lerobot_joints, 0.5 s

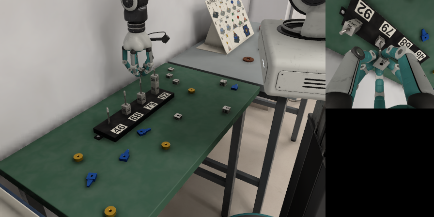R joints 18 41 105 -1 34 -68, 550 -172 153, 0 0 -100, 63 77 0, 19, tips 0 -18 146, 20 -7 146, 11 15 146, -10 13 145, -16 -4 145. Torso joints 870. Base. Camera 240 763 599, 20 -83 -53, -97 -22 -2
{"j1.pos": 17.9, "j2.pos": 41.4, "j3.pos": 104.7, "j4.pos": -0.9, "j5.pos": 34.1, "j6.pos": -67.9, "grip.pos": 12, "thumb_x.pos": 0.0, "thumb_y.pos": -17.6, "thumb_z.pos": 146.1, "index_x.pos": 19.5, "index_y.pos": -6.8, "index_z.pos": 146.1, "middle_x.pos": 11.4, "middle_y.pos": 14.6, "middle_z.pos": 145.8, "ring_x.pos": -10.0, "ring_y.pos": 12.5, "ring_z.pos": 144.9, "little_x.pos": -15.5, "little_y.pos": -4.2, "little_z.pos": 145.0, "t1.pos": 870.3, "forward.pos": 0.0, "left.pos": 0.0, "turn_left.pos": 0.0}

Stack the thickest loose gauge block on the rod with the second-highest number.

{"j1.pos": 17.9, "j2.pos": 43.4, "j3.pos": 103.9, "j4.pos": -1.1, "j5.pos": 32.7, "j6.pos": -66.4, "grip.pos": 2, "thumb_x.pos": 0.0, "thumb_y.pos": -2.5, "thumb_z.pos": 137.2, "index_x.pos": -1.6, "index_y.pos": -0.5, "index_z.pos": 133.1, "middle_x.pos": -0.4, "middle_y.pos": -2.4, "middle_z.pos": 133.0, "ring_x.pos": 5.0, "ring_y.pos": 6.5, "ring_z.pos": 138.0, "little_x.pos": 1.5, "little_y.pos": -9.2, "little_z.pos": 137.0, "t1.pos": 870.3, "forward.pos": 0.0, "left.pos": 0.0, "turn_left.pos": 0.0}
